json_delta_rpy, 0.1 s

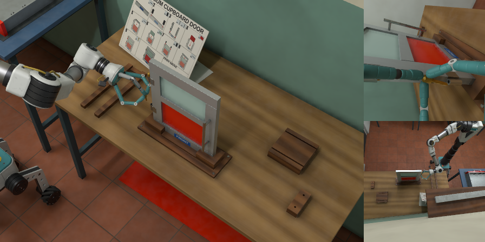R 509 -670 182, 14 -94 -31, 22 34 -92, 9, tips 0 -8 166, 10 4 167, -12 6 167. Base. Camera -336 -1499 1569, 48 38 -79, 62 -78 0

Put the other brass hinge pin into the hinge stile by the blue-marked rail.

{"arm": {"position": {"x": 1.2, "y": -0.9, "z": -1.7}, "rotation": {"roll": -0.2, "pitch": 0.9, "yaw": 0.0}, "grip": 0.00}}
